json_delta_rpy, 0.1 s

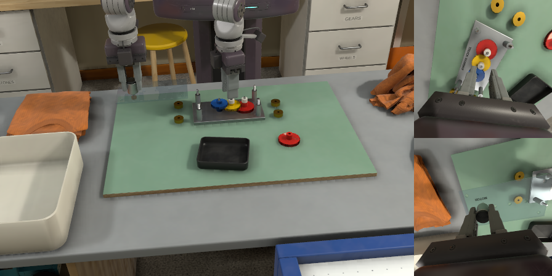R 419 -243 882, 0 1 -100, -11 99 1, 27. L 399 10 847, 1 0 -100, 94 33 1, 30. Base. Camera 1485 22 1493, -80 -6 -59, -4 100 -5

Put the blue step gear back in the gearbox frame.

{"right": {"position": {"x": -0.9, "y": 12.4, "z": 0.3}, "grip": 0.19}, "left": {"position": {"x": 2.6, "y": 22.9, "z": -1.3}, "rotation": {"roll": 0.0, "pitch": 0.4, "yaw": 5.1}, "grip": 0.38}}
